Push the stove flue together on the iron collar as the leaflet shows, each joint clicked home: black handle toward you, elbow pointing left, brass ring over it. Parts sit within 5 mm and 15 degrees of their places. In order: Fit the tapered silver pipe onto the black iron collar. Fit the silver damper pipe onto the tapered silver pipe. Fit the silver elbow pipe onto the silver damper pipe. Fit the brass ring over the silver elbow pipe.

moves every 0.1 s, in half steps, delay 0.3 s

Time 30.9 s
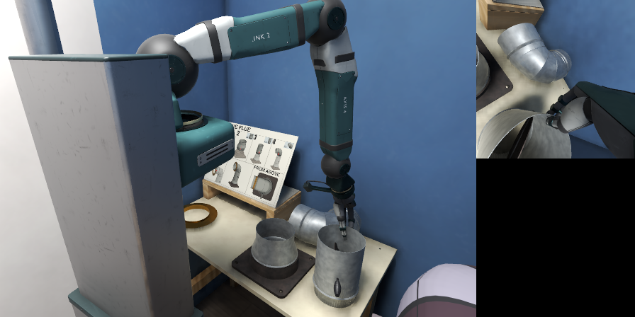C522 R579629425501592461560530574000t517541624i522552625m507554625e545486414

R519500483506532510500
R518500481506532510500
R518500478506532510500
R516500477507532509500
R514502476507532509500
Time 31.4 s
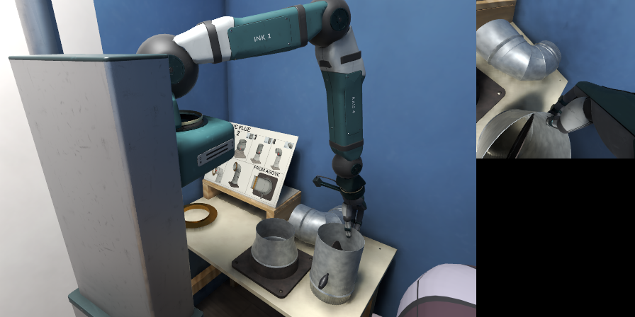C522 R583629423484594470575532558000t515541624i521552625m506553625e546486410

R512502475507532509500
R509502473505530508500t506537478
R507504472505528508500
R505504473506526506500
R504504474504522505500
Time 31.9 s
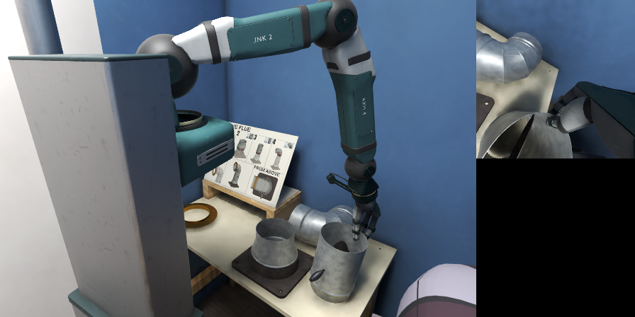C522 R587629418472594483588533535000t515541624i521552625m506554625e548487405

R500504484501512505500
R497504494500504504500
hold
hold
R496488500
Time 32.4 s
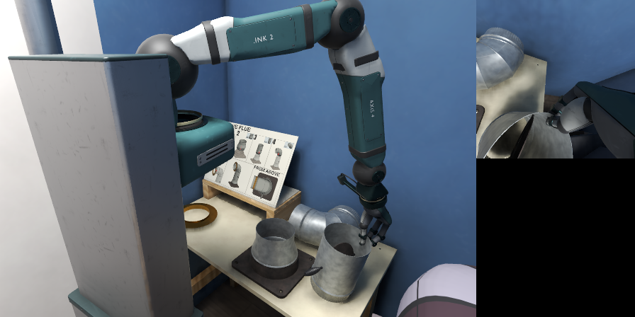C522 R589629413467594492592534521000t515541624i521552625m506554625e549487402

R496468500
R500436500
R501406503
R501392503
R501388503
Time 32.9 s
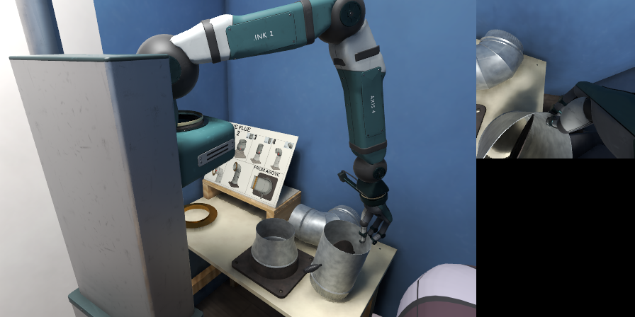C522 R588622412467594492592534521000t515541624i521552625m506554625e547481401

R498388503
R490390508499498502500
R473400521499494502500
R454414538499490502500
R435442552499486502500
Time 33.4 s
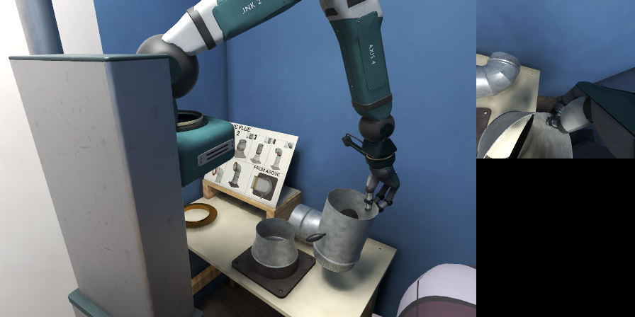C522 R588594413468594492592533521000t515541624i521552625m506554625e536458399

R421466563499482502500
R419484566499478502500
R422492565499478502500
R426496563501480503500
R428498560501480503500
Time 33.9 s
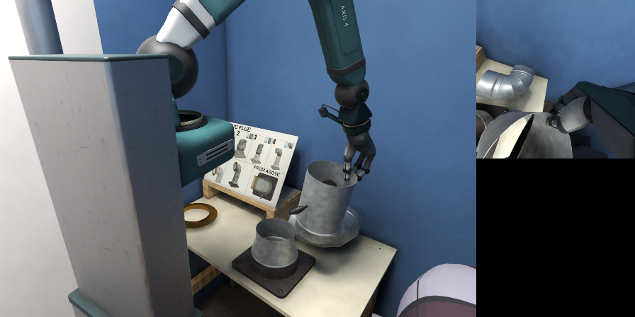C522 R571581426471595487588531534000t515541624i521552625m506554625e523444405

R433498555499480502500
R437498551499482502500
R444496548499484502500
R449496544499484502500
R454500538499486502500
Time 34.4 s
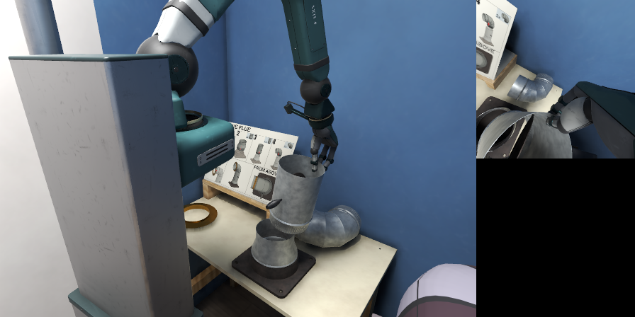C522 R553581439475595483581531550000t515541624i521552625m506554625e515441413

R459506534499488502500
R468514527498490503500t507536479
R476520521498492503500
R486522512
R491520507499498502500
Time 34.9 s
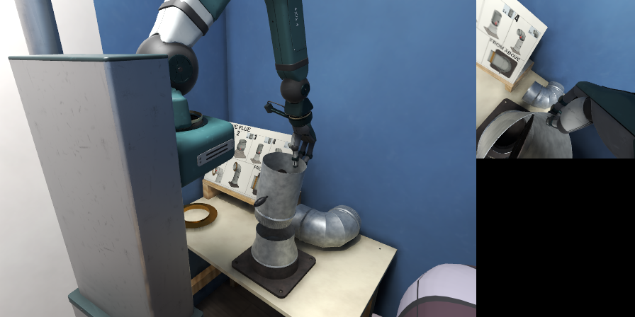C522 R543583448477595480574530560000t516541624i521552625m506553625e511441419

R495514504
R498508503
R499504502498500503500
hold
hold
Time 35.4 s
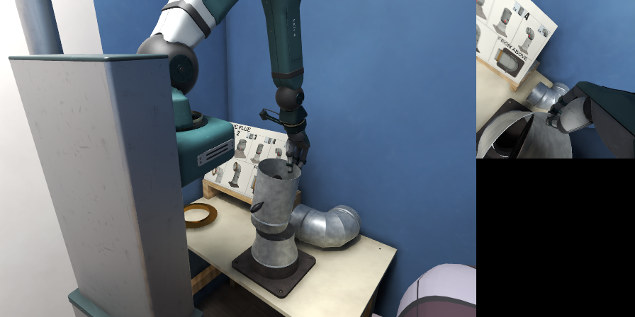C522 R541588449478595479572531562000t516541624i521552625m506553625e513444423

hold
R503498499
R505500499498502503500
R509504496498504503500
R513508494499504502500
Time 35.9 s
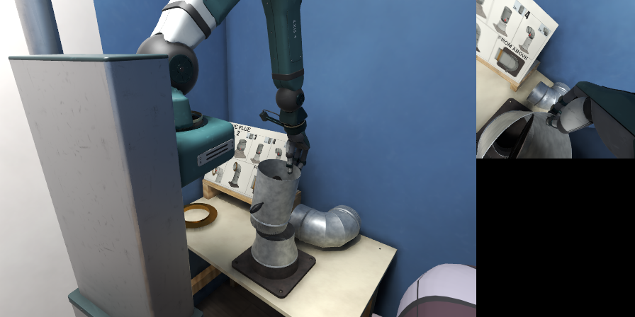C522 R541588449477595479572531562000t516541624i521552625m506553625e514445423

R516508493499504502500
R515506495499504502500
R511504497
R506504497499502502500
R502506497
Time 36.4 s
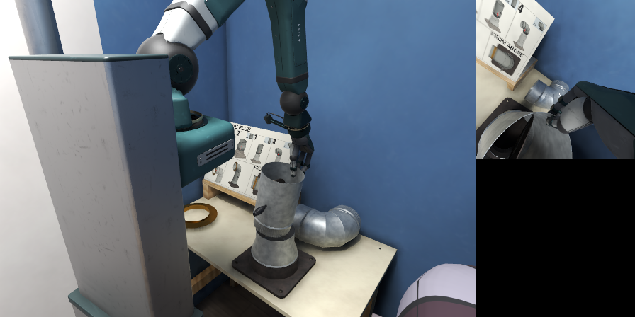C522 R544591448476595480574531559000t516541624i521552625m506553625e517447423

R501508498
R506506497498502503500
R509504493498504503500
R509502493
R506504494499502502500
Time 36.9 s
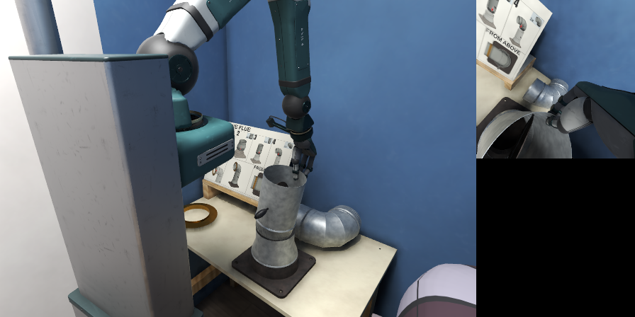C522 R546593447476595480575532558000t516541624i521552625m506553625e519449423

R503506499
R499510502
R498510503
R496512502499498502500
R494510503
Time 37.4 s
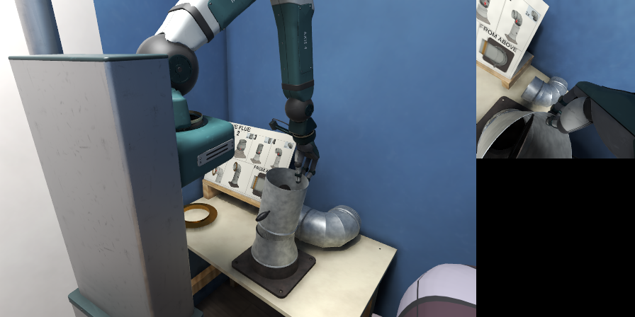C522 R547595446475595480576532556000t516541624i521552625m506553625e521451423

R492506505499498502500
hold
hold
hold
hold
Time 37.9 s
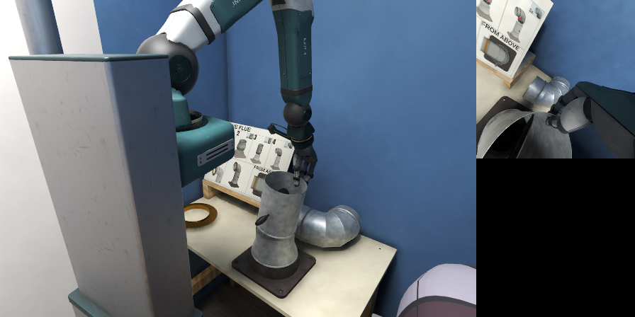C522 R546598447476595480576531558000t516541624i521552625m506553625e522454425

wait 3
R494500503
R490502506502500501500
R488504509
R485504510502498501500
R484506511502498501500
R483506513502498501500
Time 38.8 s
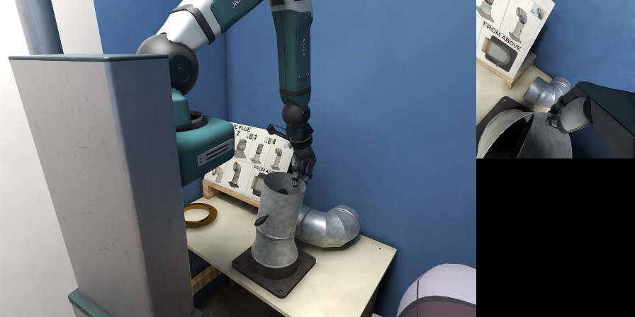C522 R545599447476595481576531558000t516541624i521552625m506553625e522454426

R484506516
R486506515501498503500
R487506511
R487506506
R487508502
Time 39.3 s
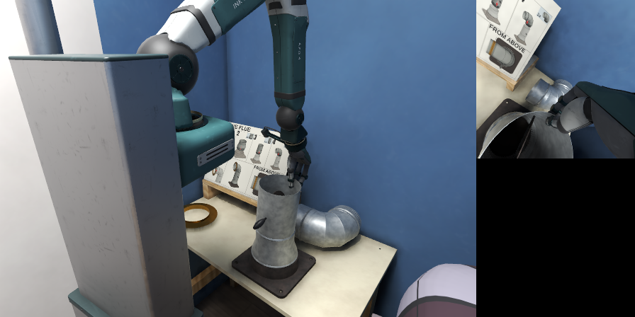C522 R542601450478596482575528560000t516541624i521552625m506553625e521456429

R487508499
R483510497
R482512494
hold
R482512494t504537478m499487493
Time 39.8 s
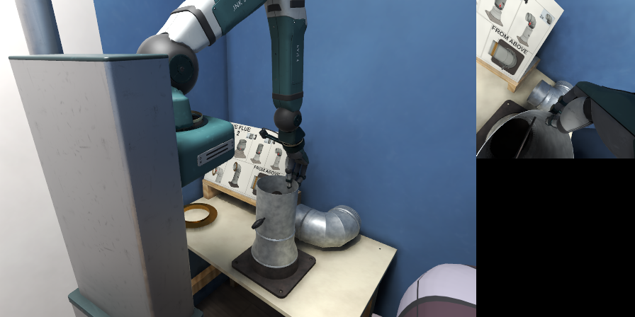C522 R541602451479596483575527561000t517541624i521552625m506553624e521456429

hold
hold
hold
R490504497
R496498500
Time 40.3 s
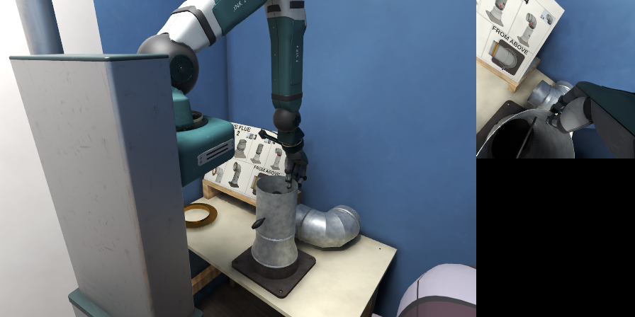C522 R541602451479596483575527561000t516542623i521553626m501553624e521457430

R498494503
R500490504
hold
hold
hold
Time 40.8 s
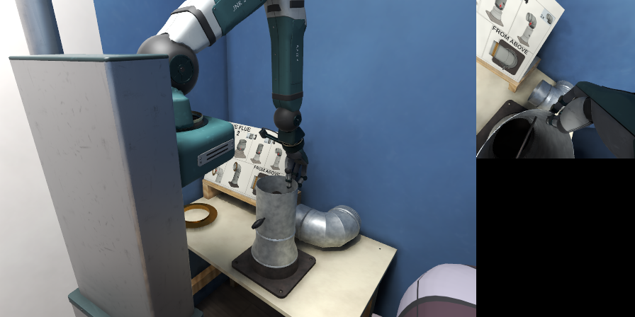C522 R541602451478596482575528560000t516542623i521553626m501553624e521456430

R500494504501500498500t502527486i498481491m503490495
Rt501512496i500505500m503501499
Rt502471504i502538500m501527503
Rt501438494i502569487m499556497
Rt499428485i499566481m501566487
Rt498451482m502551481
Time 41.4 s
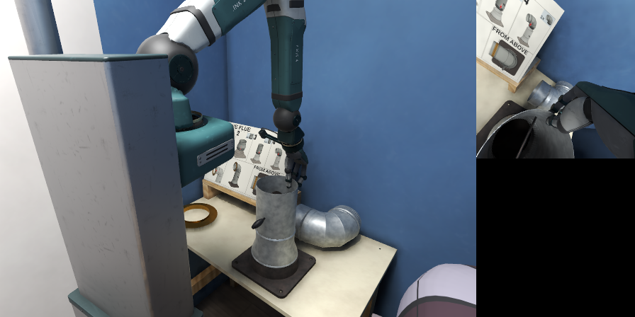C522 R541601451479596483575527561007t516539625i522563627m503559625e521456430

R498500499t498476484
Ri500504496m501509494
Rt500496496m501503498
R500492500
R500476500
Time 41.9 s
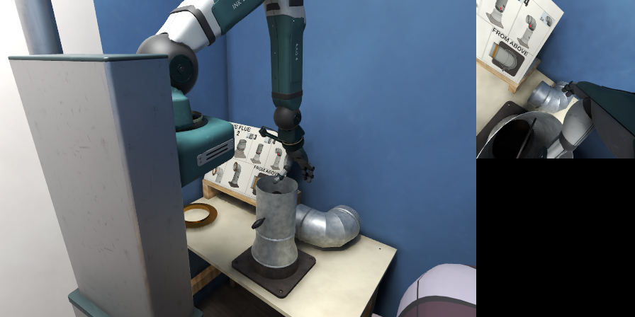C522 R541601452478596483575528561096t515465608i521629608m504630609e520456430

R508460507498496499500
R522446518498486496500
R537452531495476492500
R547474542494470490500
R553492548493468489500
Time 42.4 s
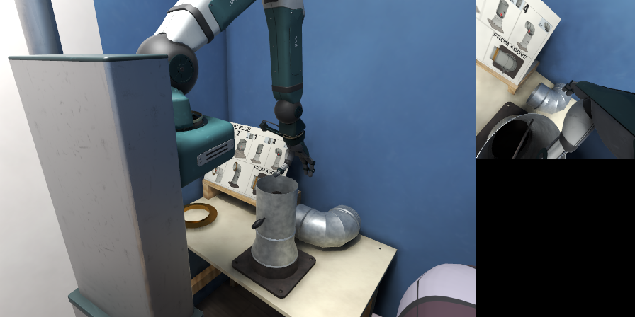C522 R543593453480596481572527563096t516464606i521630607m504631608e517450427

R555500549493466489500
R555512549494466487500
R555528549494466487500
R551550544494468487500
R542572539495474488500
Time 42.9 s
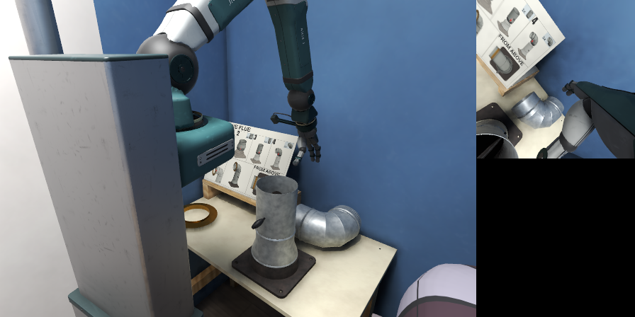C522 R558591465497596472553525581096t515464606i521630607m505631608e518453429

R530586527496480491500
R519588518499488495500
R510584511500494496500
R506580506500496496500
R502572504
